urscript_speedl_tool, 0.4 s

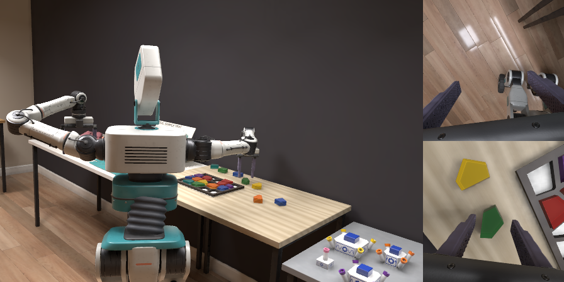R 235 606 2129, 0 100 0, -99 0 -14, 67. L -623 429 1789, 0 100 0, 92 0 40, 128. Base. Camera 656, 1 19 98, 100 -5 0

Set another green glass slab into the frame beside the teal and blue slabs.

speedl(in_tool([0.002, 0.000, 0.040, 0.02, -0.03, 0.00]), a=5) # right
rq_move(121) # right
speedl(in_tool([0.000, 0.000, 0.000, 0.00, 0.00, 0.00]), a=5) # left
rq_move(0) # left
set_base([0.000, 0.000, 0.000])
